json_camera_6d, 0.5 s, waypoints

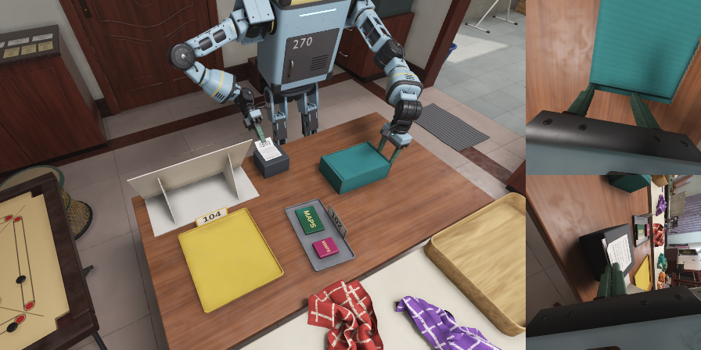R -1 -152 1272, 40 91 -12, 23 -22 -95, 0. L 504 -86 1196, -8 71 69, -39 -66 64, 63. Base. Camera 916, -2 -69 -73
{"right": {"position": [-0.001, -0.152, 1.272], "rotation": [0.888, -0.349, 0.298, 0.230, -0.224, -0.947], "gripper": 0.000}, "left": {"position": [0.504, -0.086, 1.196], "rotation": [-0.916, 0.220, -0.336, -0.393, -0.664, 0.636], "gripper": 0.063}, "base": [0.000, 0.000, 0.000]}

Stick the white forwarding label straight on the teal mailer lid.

{"right": {"position": [0.008, -0.176, 1.220], "rotation": [0.890, -0.345, 0.297, 0.170, -0.353, -0.920], "gripper": 0.000}, "left": {"position": [0.505, -0.079, 1.203], "rotation": [-0.915, 0.225, -0.335, -0.396, -0.665, 0.634], "gripper": 0.064}, "base": [0.000, 0.000, 0.000]}
